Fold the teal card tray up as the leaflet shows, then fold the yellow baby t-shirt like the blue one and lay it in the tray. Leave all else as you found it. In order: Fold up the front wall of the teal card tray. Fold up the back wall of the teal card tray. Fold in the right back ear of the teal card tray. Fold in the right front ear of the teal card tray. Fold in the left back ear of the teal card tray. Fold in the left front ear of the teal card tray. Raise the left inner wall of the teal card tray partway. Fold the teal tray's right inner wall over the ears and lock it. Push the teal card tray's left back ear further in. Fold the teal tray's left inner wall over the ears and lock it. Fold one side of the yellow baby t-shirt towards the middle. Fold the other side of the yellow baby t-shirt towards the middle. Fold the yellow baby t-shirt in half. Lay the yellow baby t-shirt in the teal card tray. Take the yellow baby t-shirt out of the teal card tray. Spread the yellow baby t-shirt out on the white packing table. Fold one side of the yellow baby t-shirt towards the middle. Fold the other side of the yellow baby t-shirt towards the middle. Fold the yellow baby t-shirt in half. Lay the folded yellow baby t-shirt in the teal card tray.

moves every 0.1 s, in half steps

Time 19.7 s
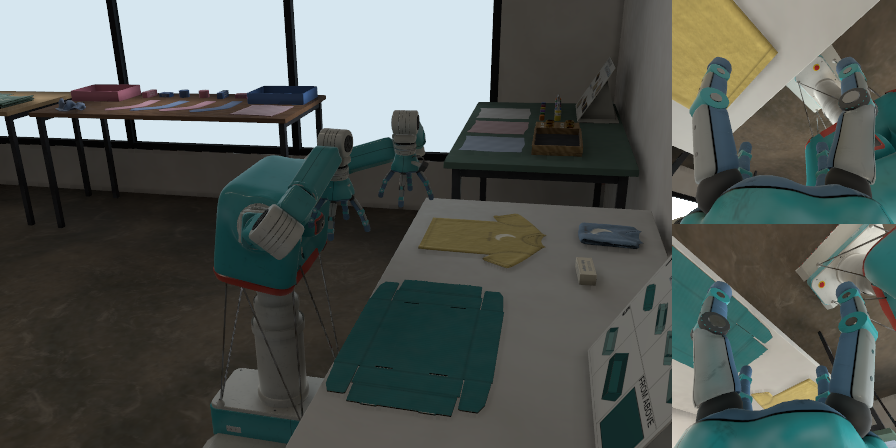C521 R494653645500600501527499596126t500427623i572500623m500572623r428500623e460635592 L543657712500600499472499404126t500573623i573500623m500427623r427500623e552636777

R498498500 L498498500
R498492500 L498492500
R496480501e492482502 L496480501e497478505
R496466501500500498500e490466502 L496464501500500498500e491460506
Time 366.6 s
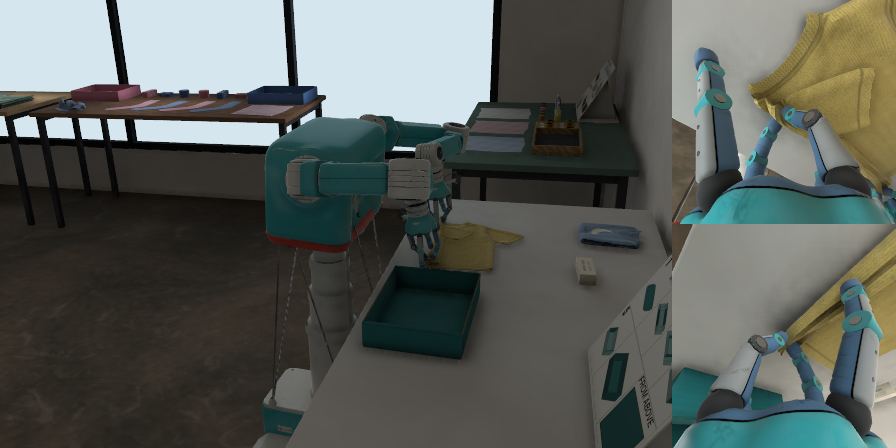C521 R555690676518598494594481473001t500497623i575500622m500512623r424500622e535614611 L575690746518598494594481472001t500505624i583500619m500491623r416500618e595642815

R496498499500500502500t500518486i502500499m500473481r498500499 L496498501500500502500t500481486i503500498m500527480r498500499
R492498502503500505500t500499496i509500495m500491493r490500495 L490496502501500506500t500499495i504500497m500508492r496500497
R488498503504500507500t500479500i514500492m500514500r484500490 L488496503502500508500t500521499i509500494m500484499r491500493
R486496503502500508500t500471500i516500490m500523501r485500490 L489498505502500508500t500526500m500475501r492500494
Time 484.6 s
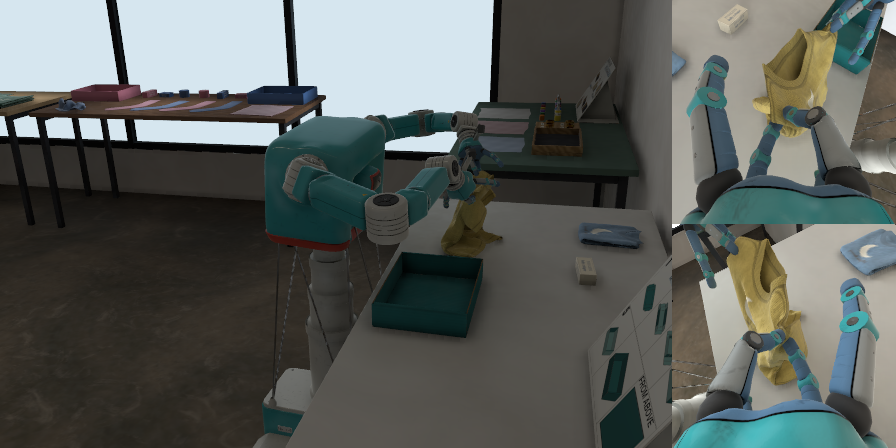C521 R587650693550554568519570431000t500493623i576500622m500507624r424500622e520632597 L600651740505554416447430452000t500506623i575500622m500493625r417500619e571636851

R470442514515488476500e478496485 L471442516474512488500
R469440516513488476500 L469440516476512487500
R467436517513488476500 L468436518476512487500
R465436517511486479500 L468436520476514487500
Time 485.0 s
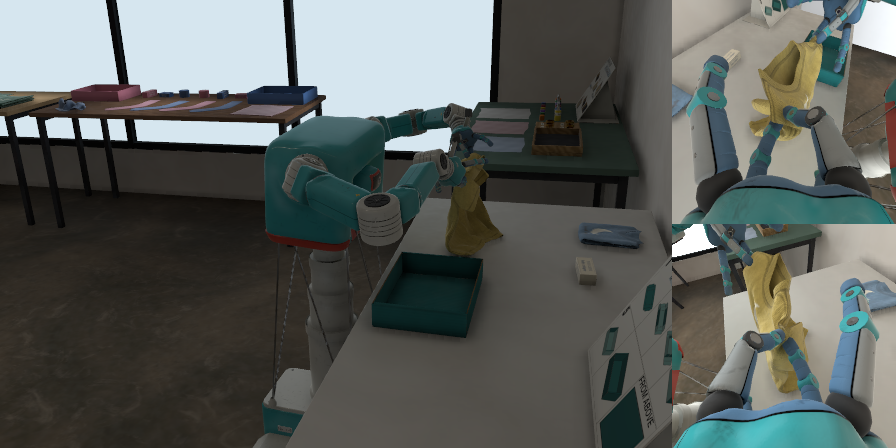C521 R580637696551537577537571441000t500493623i576500622m500507624r424500622e516631594 L594638744502538407437429470000t500506623i575500622m500493625r417500619e564637856

R465436517511486479500 L466436519478514487500
R466438519511486479500 L466438519481514488500
R464444519509488479500 L466442519481514488500
R463448518508488482500 L465448517483512490500
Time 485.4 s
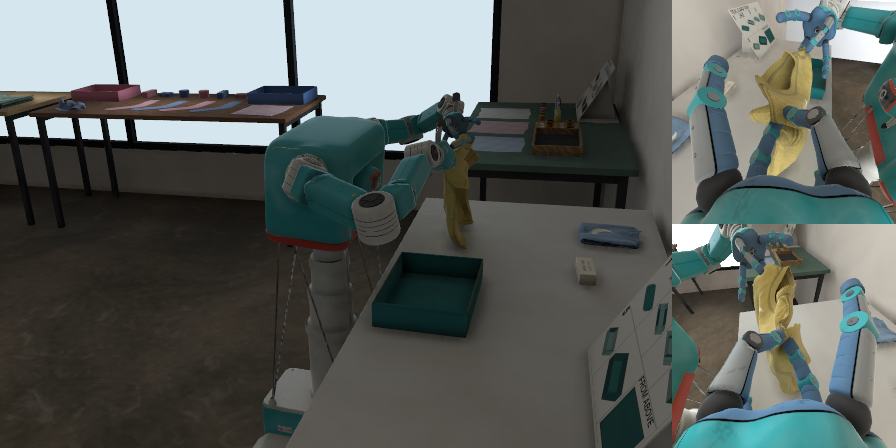C521 R574626700549525584552569449000t500493623i576500622m500507624r424500622e515630593 L587626747496525403429431485000t500506623i575500622m500493625r417500619e561645857

R465454515508488483500 L465456515485512491500
R467462515507488486500 L465462515487512491500
R468470514505490488500e498492499 L468470514488510493500
R468472514505492488500 L468474514490508494500
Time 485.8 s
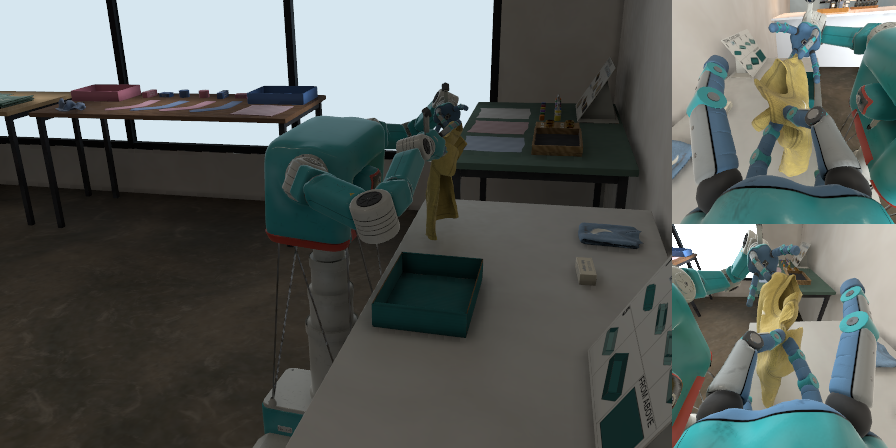C521 R565616703543515589564564458000t500493623i576500622m500507624r424500622e514628592 L579616751489515402423436499000t500506623i575500622m500493625r417500619e560651856

R466476513505492488500 L468476512490508494500
R468478512504492491500 L468476512490508494500
R470480512504492491500 L470478512492508494500
R468480514504492493500 L470480512492508494500
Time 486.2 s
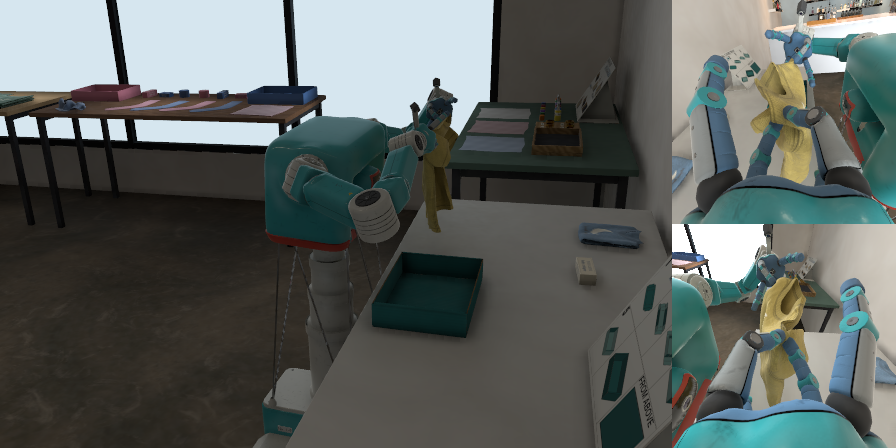C521 R559612706539509592571560464000t500493623i576500622m500507624r424500622e514628592 L573612754484509402421440508000t500506623i575500622m500493625r417500619e559655855

R468484512502494493500 L468484510493508496500
R469486510502494493500 L469488510495506497500
R469490510 L469490510496504499500
R475494508501496498500 L475492508498504499500
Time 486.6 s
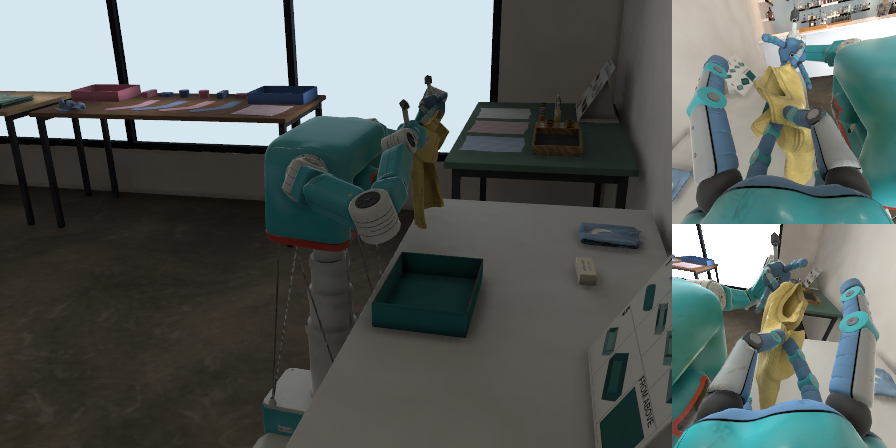C521 R552609708536505593575558468000t500493623i576500622m500507624r424500622e514629592 L566609756480505402420442514000t500507623i575500622m500493625r417500619e558658855

R487496505 L487496505
hold
hold
hold
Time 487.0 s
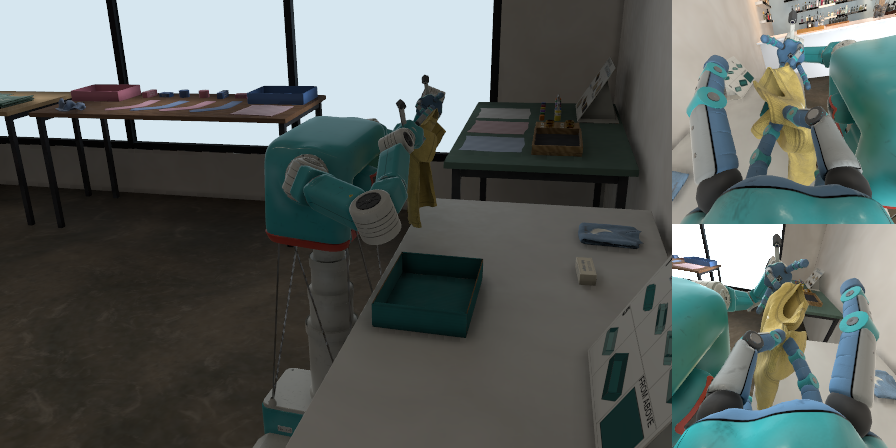C521 R551609709534505594576557469000t500493623i576500622m500507624r424500622e514629592 L564609756479505402419443515000t500507623i575500622m500493625r417500619e557659855

hold
hold
hold
hold
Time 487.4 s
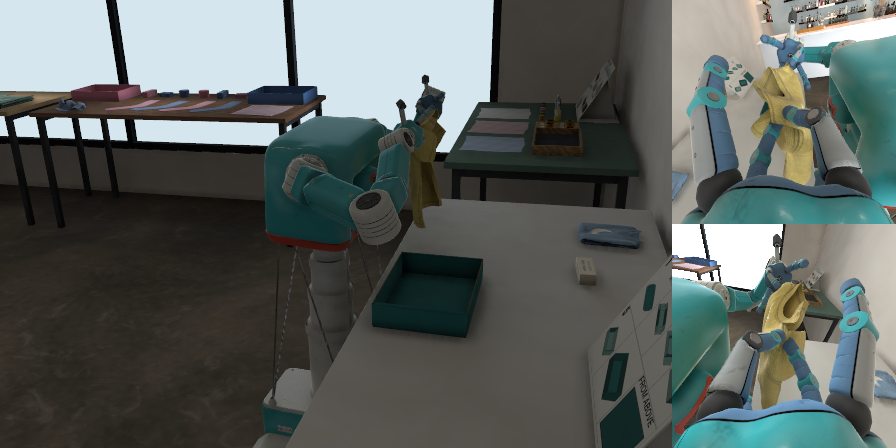C521 R551609709534505594576557469000t500493623i576500622m500507624r424500622e514629592 L564609756479505402419443515000t500507623i575500622m500493625r417500619e558659855

hold
hold
hold
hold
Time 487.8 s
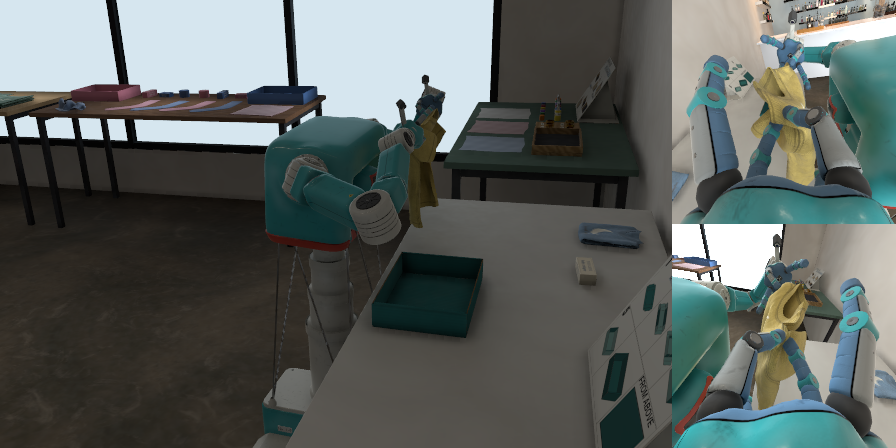C521 R551609709534505594576557469000t500493623i576500622m500507624r424500622e514629592 L564609756479505402419443515000t500507623i575500622m500493625r417500619e558659855

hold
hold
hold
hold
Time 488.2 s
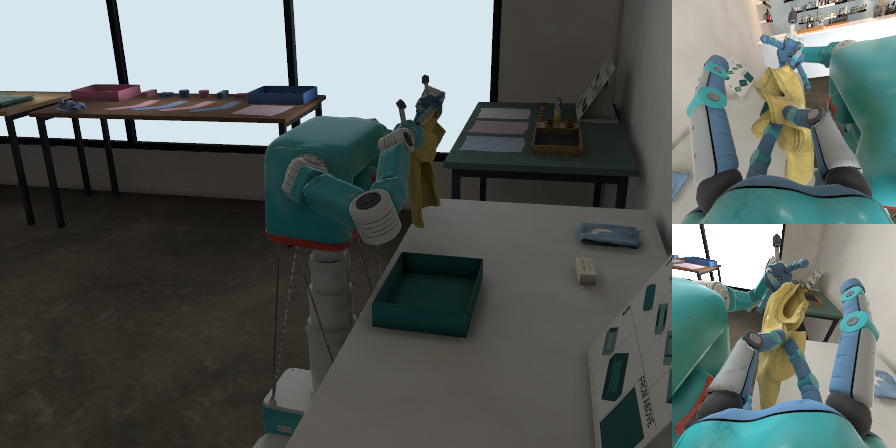C521 R551609709534505594576557469000t500493623i576500622m500507624r424500622e514629592 L564609756479505402419443515000t500507623i575500622m500493625r417500619e558659855

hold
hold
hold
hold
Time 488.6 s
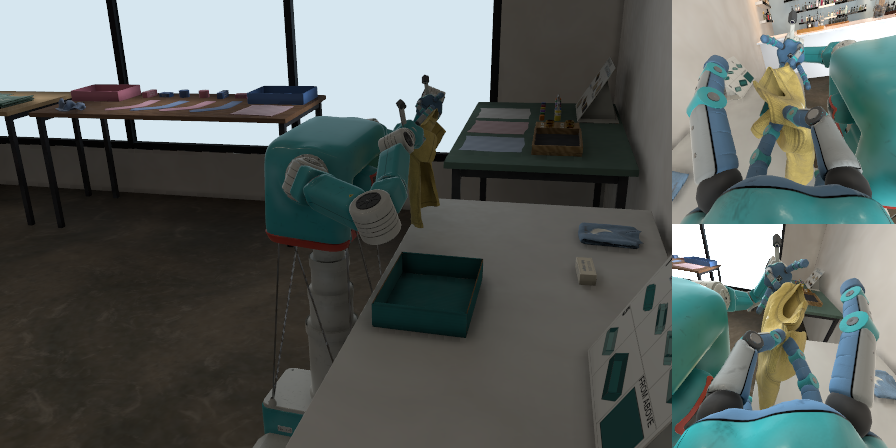C521 R551609709534505594576557469000t500493623i576500622m500507624r424500622e514629592 L564609756479505402419443515000t500507623i575500622m500493625r417500619e558659855

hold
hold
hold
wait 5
R499512504498502500500 L499512502500498500500
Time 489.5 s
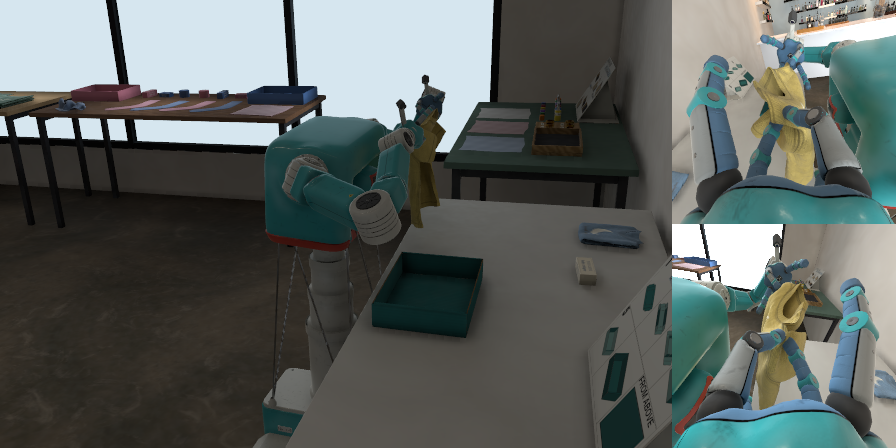C521 R551609709534505594576557469000t500493623i576500622m500507624r424500622e514629592 L564609756479505402419443515000t500507623i575500622m500493625r417500619e558659855

R500524508e524576523 L501526504
R499524511498502499500e544638553 L501526506501498498500
R501518504498504499500e546670585 L503518503501496498500
R502514501e541672622 L500514502502496500500
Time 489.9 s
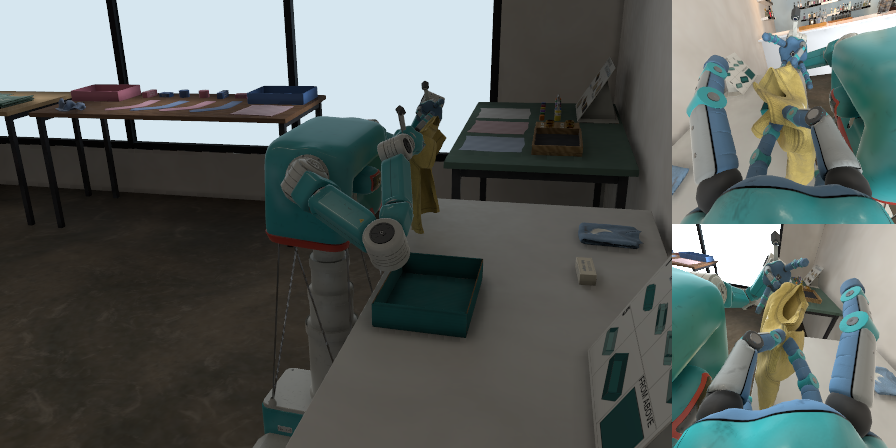C521 R551614710536507593575557467000t500493623i576500622m500507624r424500622e522654603 L565614757481506402419443512000t500507623i575500622m500493625r417500619e554663855

R504514499500504500500e525648632 L501516504
R510522500499506502500e503590586 L509524502504496501500
R500500498500500500500e498500499 L500496498500500500500
R499498496500500500500e499504504
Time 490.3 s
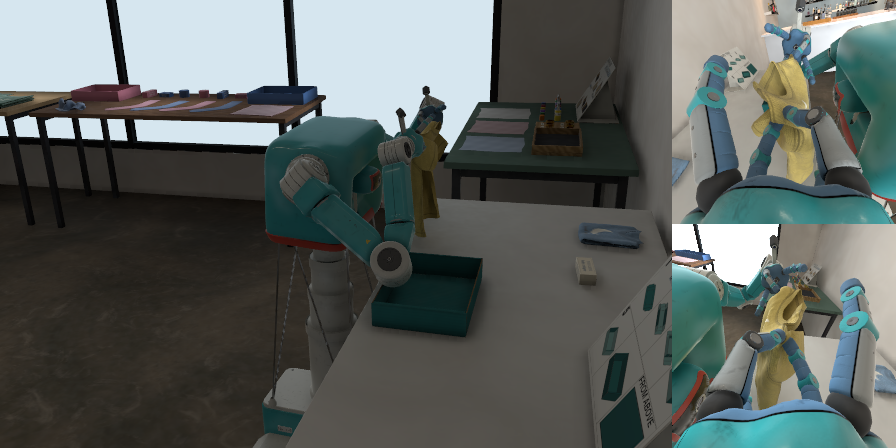C521 R551616710537507593575556466000t500493623i576500622m500507624r424500622e524668615 L566617757482507402419443510000t500506623i575500622m500493625r417500619e552664855

Re500502502
hold
hold
hold
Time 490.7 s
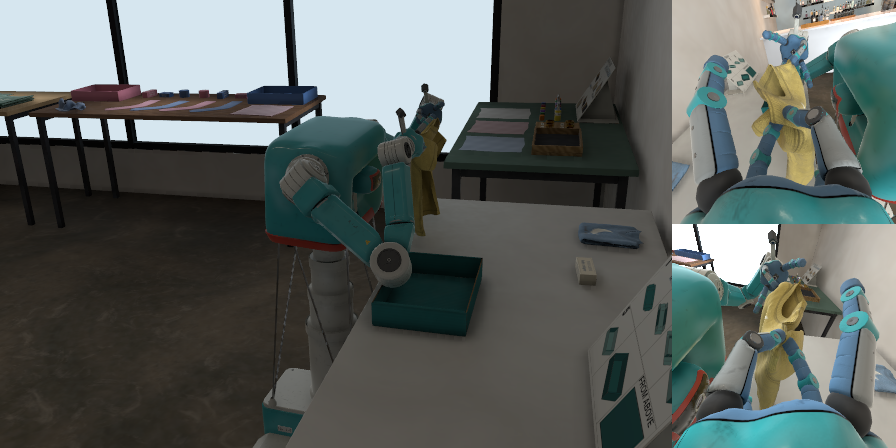C521 R551616710537507593575556466000t500493623i576500622m500507624r424500622e525669616 L565616757482507402419443511000t500507623i575500622m500493625r417500619e552664855

Re497492488
Re495484481
R500498498e495482479
Re495488487
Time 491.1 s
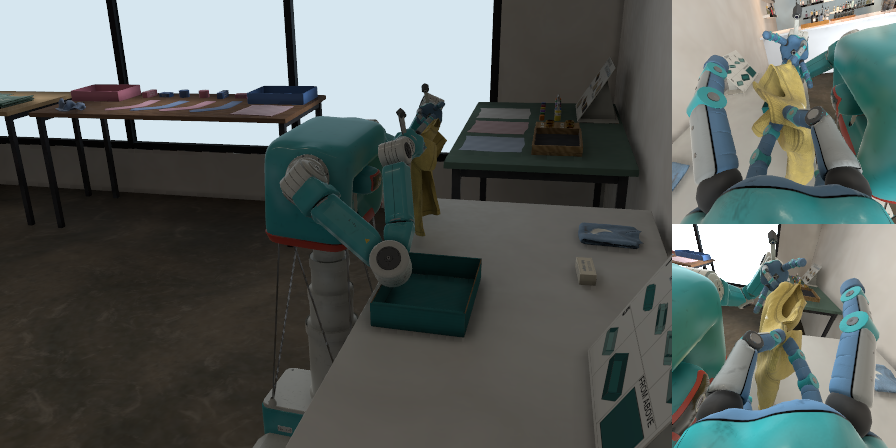C521 R552616710537507593575557466000t500493623i576500622m500507624r424500622e524666613 L565616757482507402419443511000t500507623i575500622m500493625r417500619e553664855

hold
R498498500 L498498500
hold
hold
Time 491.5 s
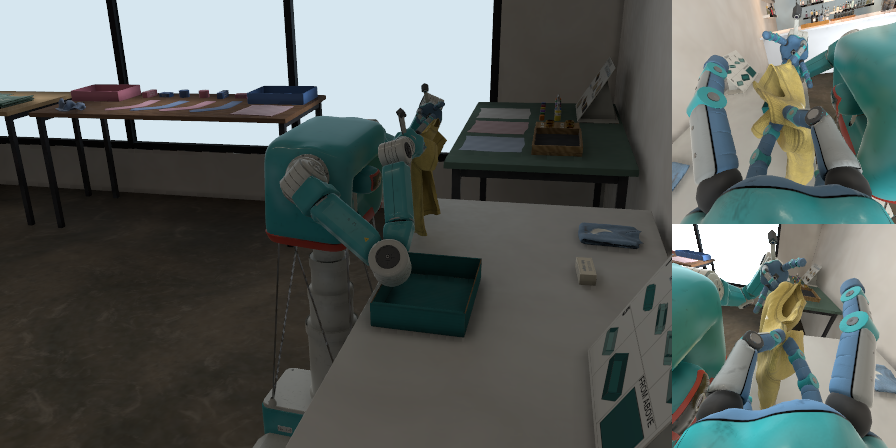C521 R552616710537507593575557466000t500493623i576500622m500507624r424500622e524666612 L565616757482507402419443511000t500507623i575500622m500493625r417500619e552664855

hold
hold
hold
hold
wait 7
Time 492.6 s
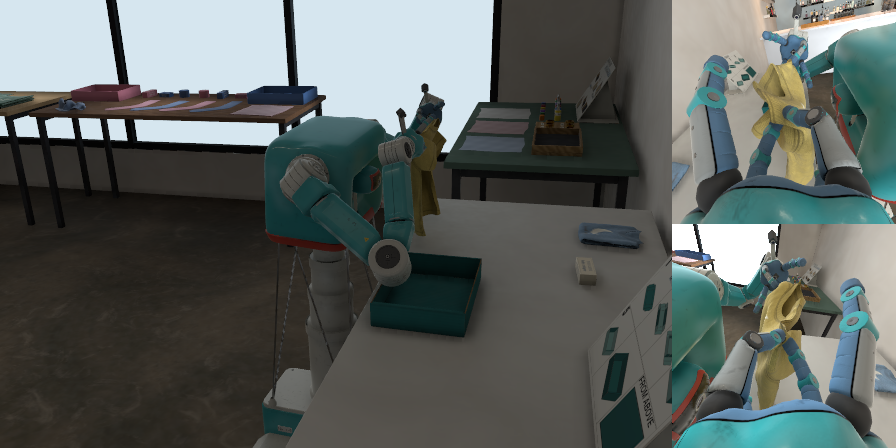C521 R552616710537507593575557466000t500493623i576500622m500507624r424500622e524666612 L565616757482507402419443511000t500506623i575500622m500493625r417500619e552664855

hold
hold
hold
hold
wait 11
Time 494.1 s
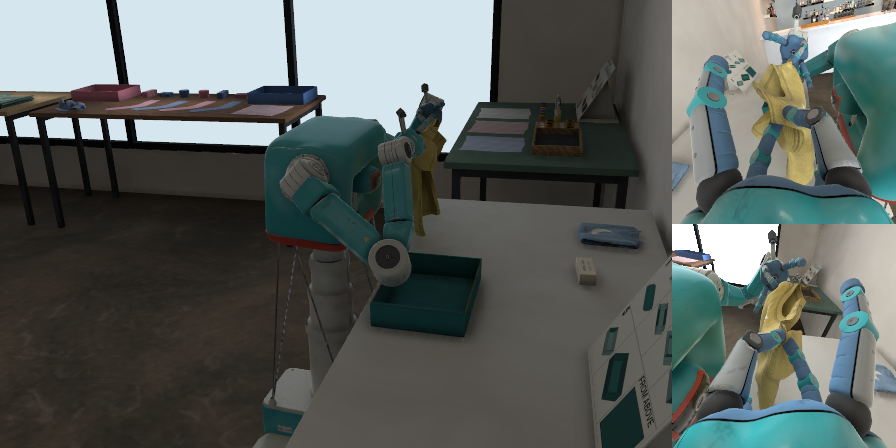C521 R552616710537507593575557466000t500493623i576500622m500507624r424500622e524666612 L565616757482507402419443511000t500506623i575500622m500493625r417500619e552664855

Re496484483
Re489466466
Re488456460
Re487460466
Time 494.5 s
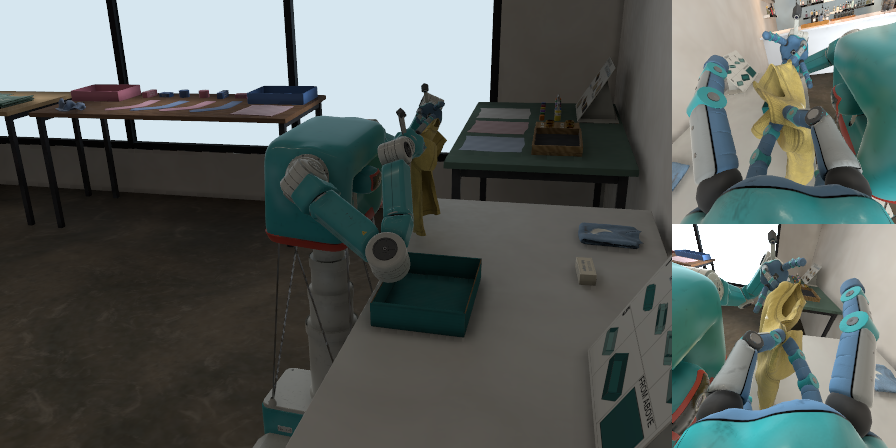C521 R552616710537507593575557466000t500493623i576500622m500507624r424500622e522659607 L565616757482507402419443511000t500506623i575500622m500493625r417500619e552664855

hold
hold
hold
hold
hold
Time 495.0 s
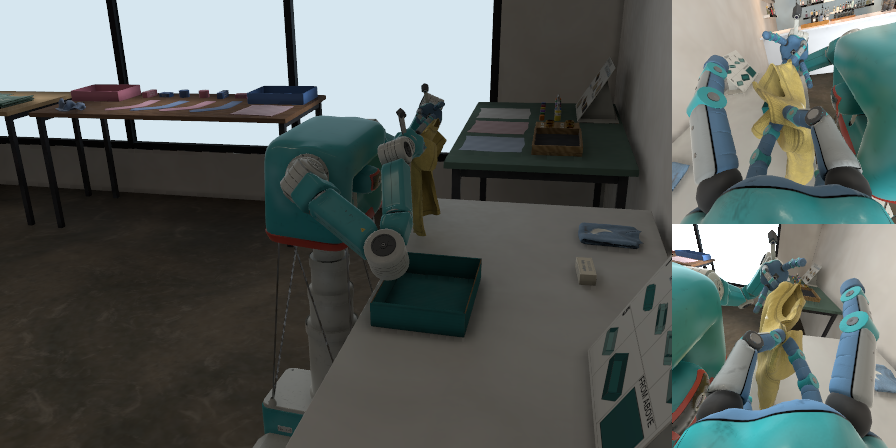C521 R552616710537507593575557466000t500493623i576500622m500507624r424500622e521657604 L565616757482507402419443511000t500507623i575500622m500493625r417500619e552664855

Le491484515
Le476456535
Le466436544
Le467432539
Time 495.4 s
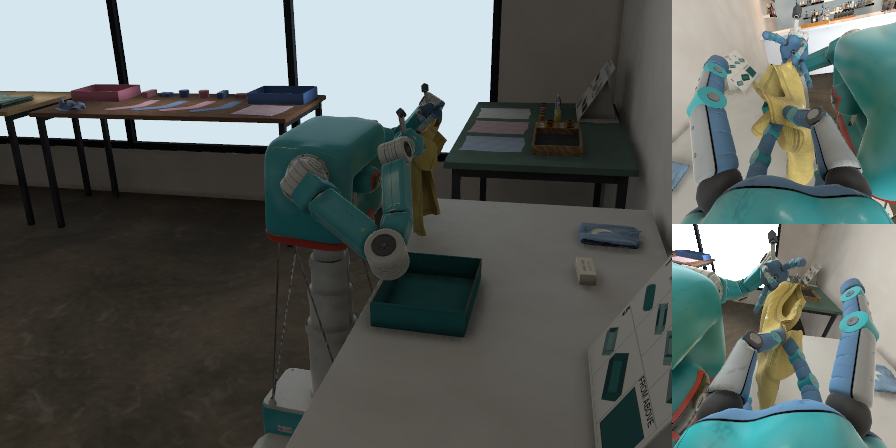C521 R552616710537507593575557466000t500493623i576500622m500507624r424500622e521657604 L565616757482507402419443511000t500507623i575500622m500493625r417500619e548656861

Le468436535
Le470434528
Le474436521
Le477442516
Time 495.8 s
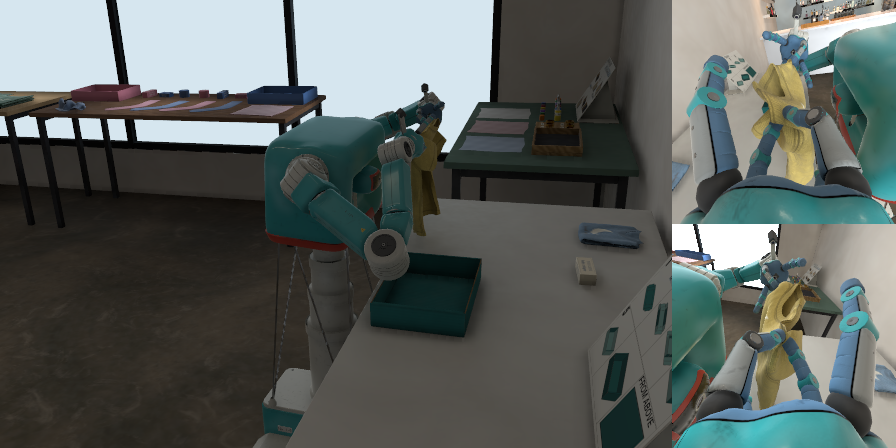C521 R552616710537507593575557466000t500493623i576500622m500507624r424500622e521657604 L565616757482507402419443511000t500507623i575500622m500493625r417500619e542641867

L500498502e477444514
Le478442512
Le481446505
hold
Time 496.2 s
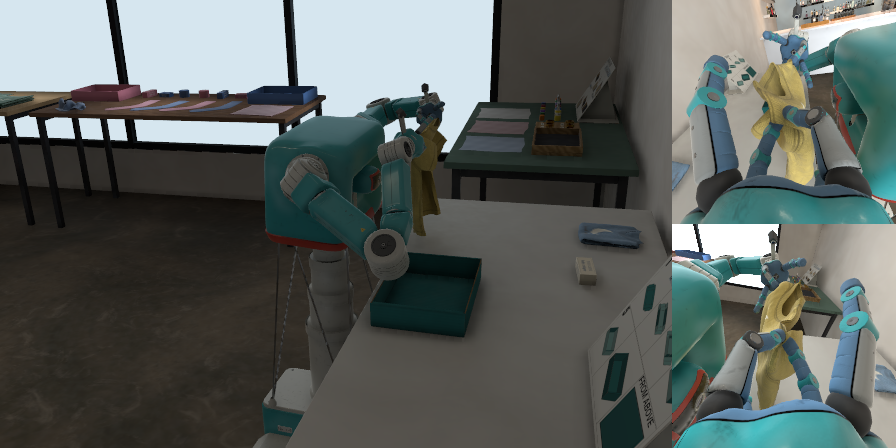C521 R551616710537507593575557466000t500493623i576500622m500507624r424500622e521657604 L565616757482507402419443511000t500507623i575500622m500493625r417500619e537629869

Le496490501
L498496500
hold
hold
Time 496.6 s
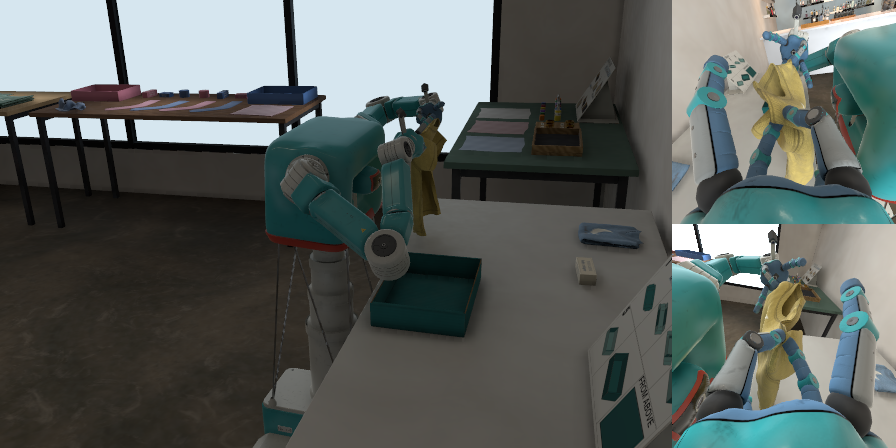C521 R552616710537507593575557466000t500493623i576500622m500507624r424500622e522657604 L565616757482507402418443511000t500507623i575500622m500493625r417500619e537627869

hold
hold
R508500500497504505500 L508498500503494503500
R518502499497510511500 L520500497508490508500
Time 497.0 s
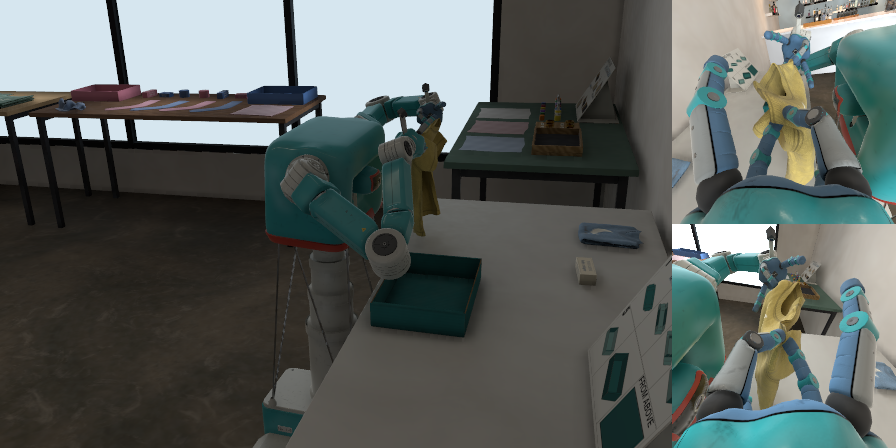C521 R553616710539509592573558464000t500493623i576500622m500507624r424500622e522656605 L567616757484508402419441508000t500506623i575500622m500493625r417500619e536627869

R524504498495512514500 L526502496513488509500
R528506495496512516500 L526506496513488509500
R530510495494512518500 L528510495513488511500
R530516495494512518500 L530516495514488513500
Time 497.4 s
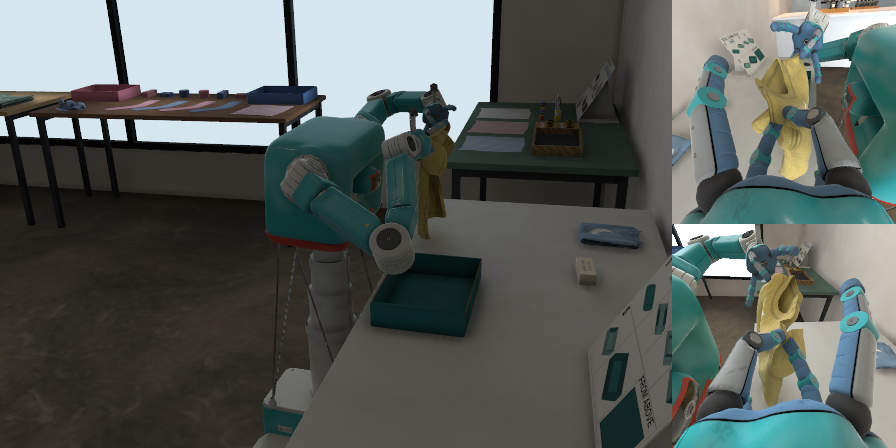C521 R559618709545517588562565455000t500493623i576500622m500507624r424500622e524654606 L573619756491517402424435495000t500506623i575500622m500493625r417500619e538621868

R531522492495512520500e501488498 L531524492516488513500
R529526493495512520500 L529526493516490513500
R519516495495508514500 L517516496511494510500
hold
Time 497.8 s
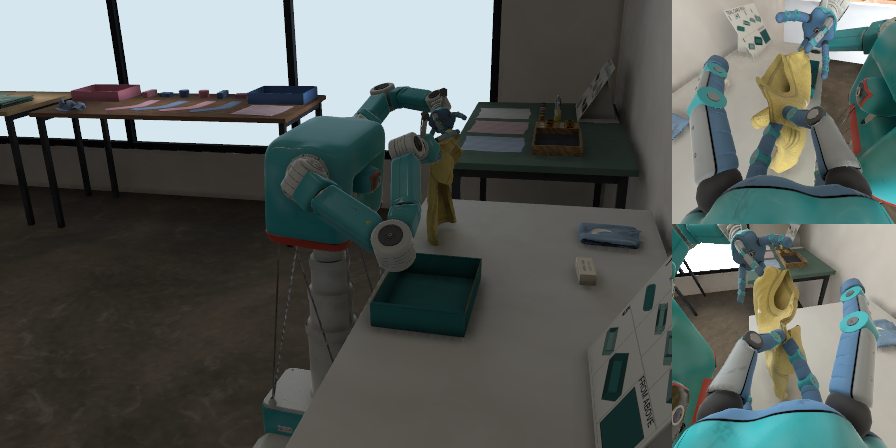C521 R565623707548525584551570450000t500493623i576500622m500507624r424500622e525652605 L578623755495525403430430485000t500506623i575500622m500493625r417500619e540615866

L500498500
R498498500
R498498500
Re496492493
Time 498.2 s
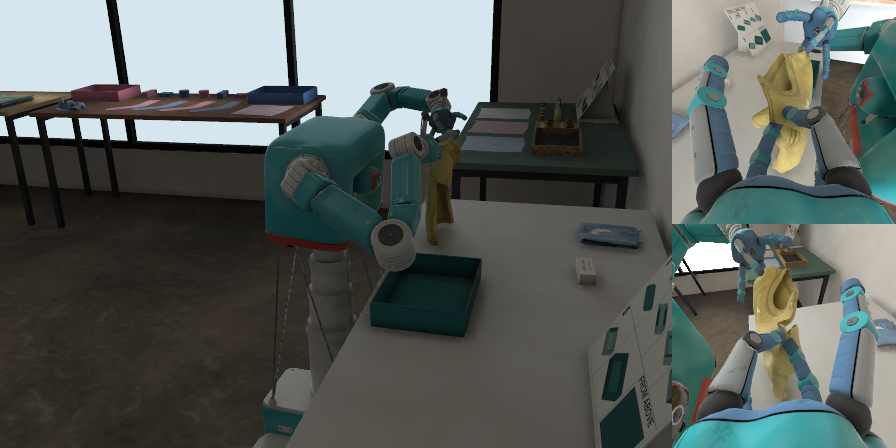C521 R565623707548526584551570449000t500493623i576500622m500507624r424500622e525652605 L578623755496525403430430485000t500506623i575500622m500493625r417500619e540615866

Re489460474
R498498500e482428459
Re477414458
R498498500500498500500e475410465
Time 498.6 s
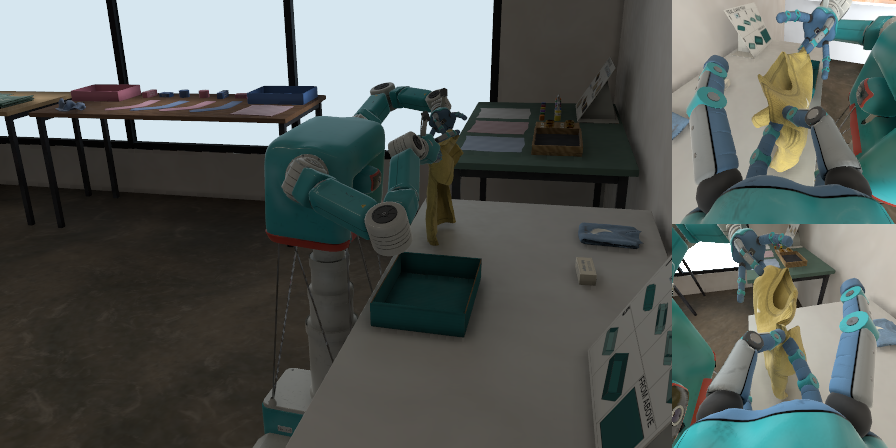C521 R565623708549526584551570449000t500493623i576500622m500507624r424500622e522639599 L578623755496525403430430485000t500506623i575500622m500493625r417500619e540615866

Re477414475
Re479420483
Re481424488
R498498499e481426497
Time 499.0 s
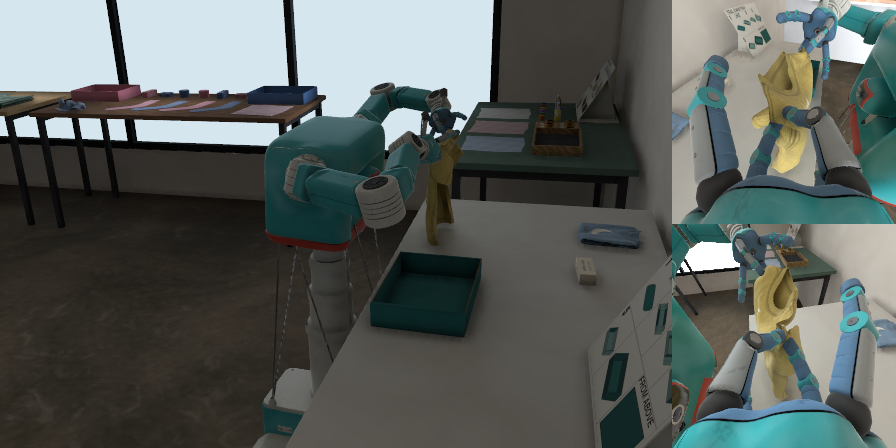C521 R565623708548525584551570450000t500493623i576500622m500507624r424500622e517621595 L578623755496525403430430485000t500506623i575500622m500493625r417500619e540615866

Re481432499
hold
R498498500
hold
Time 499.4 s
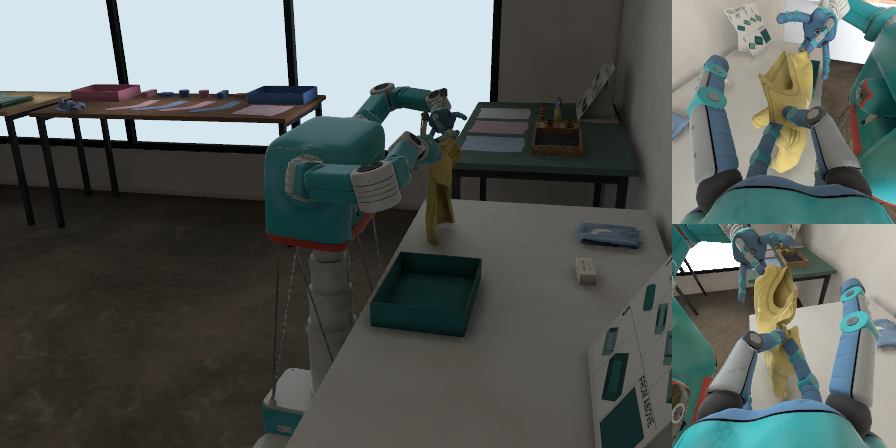C521 R565623707548525584551570450000t500493623i576500622m500507624r424500622e515612594 L578623755496525403430430485000t500506623i575500622m500493625r417500619e540615866

hold
hold
hold
hold
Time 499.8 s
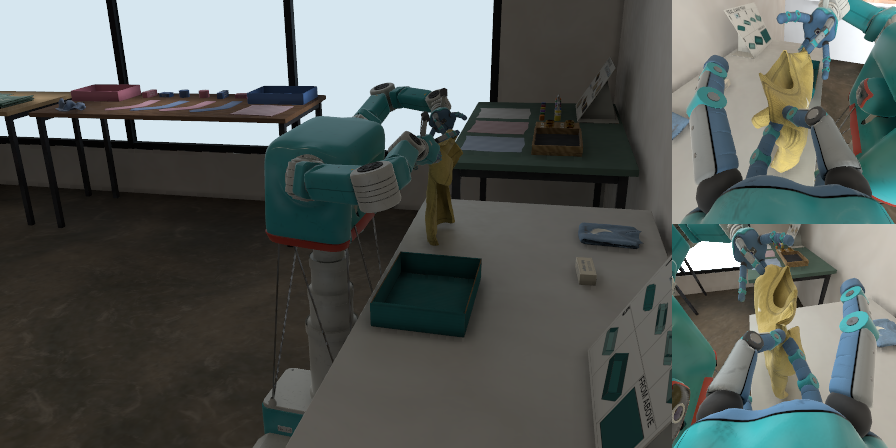C521 R565623707548525584551570450000t500493623i576500622m500507624r424500622e515612594 L578623755496525403430430485000t500506623i575500622m500493625r417500619e540615866

hold
hold
hold
hold
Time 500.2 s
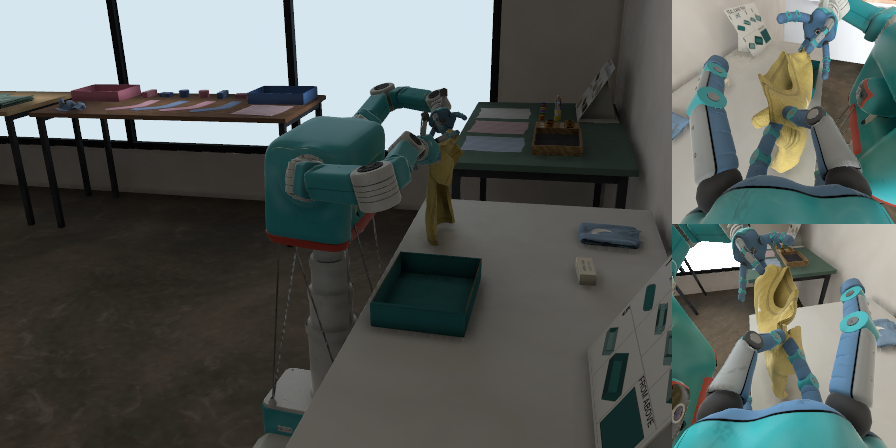C521 R565623707548525584551570450000t500493623i576500622m500507624r424500622e515613594 L578623755496525403430430485000t500506623i575500622m500493625r417500619e540615866

hold
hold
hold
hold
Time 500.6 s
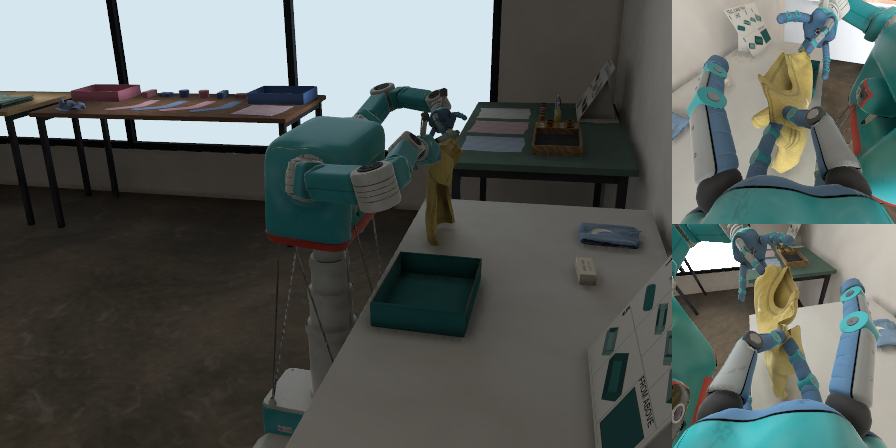C521 R565623708548525584551570450000t500493623i576500622m500507624r424500622e515613594 L578623755496525403430430485000t500506623i575500622m500493625r417500619e540615866

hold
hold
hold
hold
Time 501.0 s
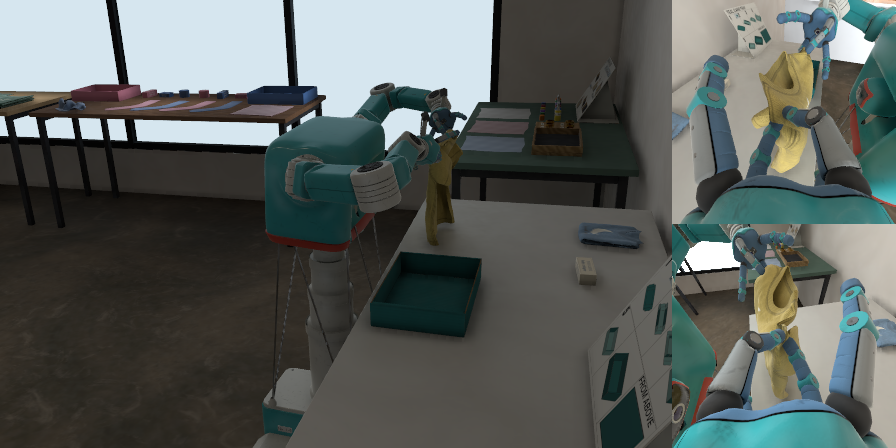C521 R565623708548525584551570450000t500493623i576500622m500507624r424500622e515613594 L578623755496525403430430485000t500506623i575500622m500493625r417500619e540615866

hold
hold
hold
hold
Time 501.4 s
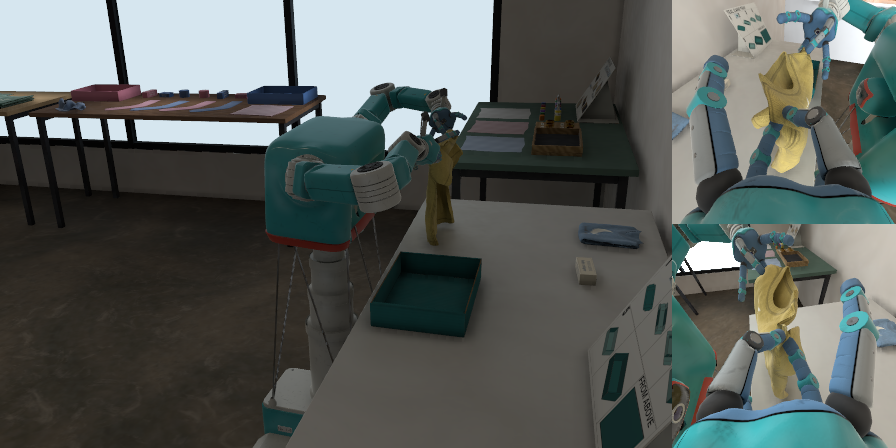C521 R565623708548525584551570450000t500493623i576500622m500507624r424500622e515613594 L578623755496525403430430485000t500506623i575500622m500493625r417500619e540615866

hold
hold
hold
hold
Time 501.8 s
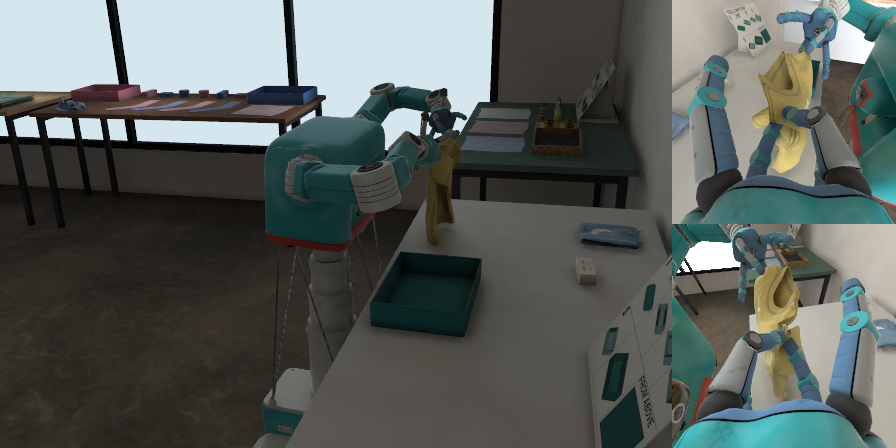C521 R565623708548525584551570450000t500493623i576500622m500507624r424500622e515613594 L578623755496525403430430485000t500506623i575500622m500493625r417500619e540615866

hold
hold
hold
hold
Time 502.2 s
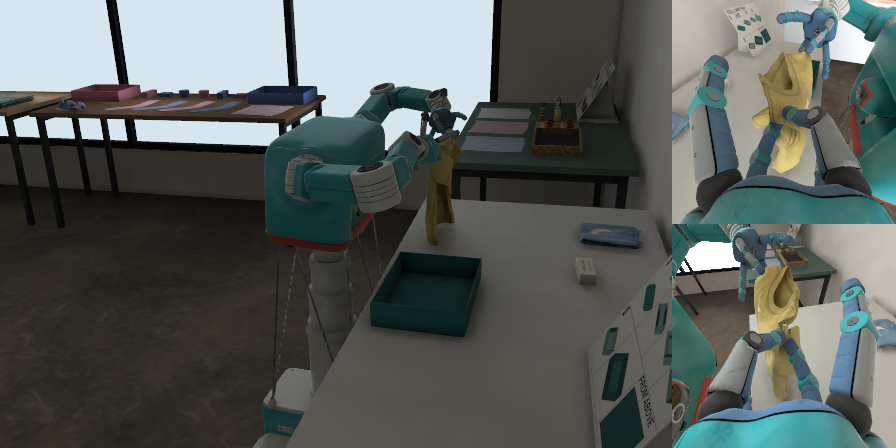C521 R565623708548525584551570450000t500493623i576500622m500507624r424500622e515613594 L578623755496525403430430485000t500506623i575500622m500493625r417500619e540615866

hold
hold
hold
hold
